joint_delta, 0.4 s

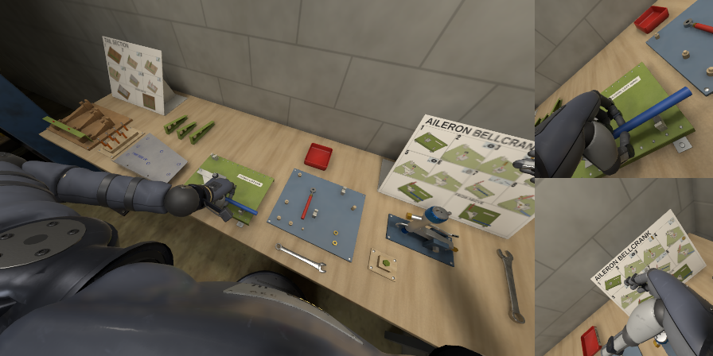R joints -10 58 44 131 -110 75 -81, 462 -384 359, 58 69 -43, 63 -72 -29, 96, tips 15 -12 123, 21 106 124, 4 106 125, -13 107 122, -28 104 102. L joints 53 75 -98 143 7 -62 83, 352 232 54, 4 -1 -100, -99 13 -4, 2, tips 18 -34 106, 18 -57 108, 6 -45 63, -10 -42 56, -22 -42 51. Torso joints 761. Base. Head 17 56. Camera 118 21 613, 54 16 -83, 29 -96 0

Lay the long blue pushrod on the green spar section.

L495494500493494498507498t500496498i501506497m500500500r500500500l500500500 B500500500
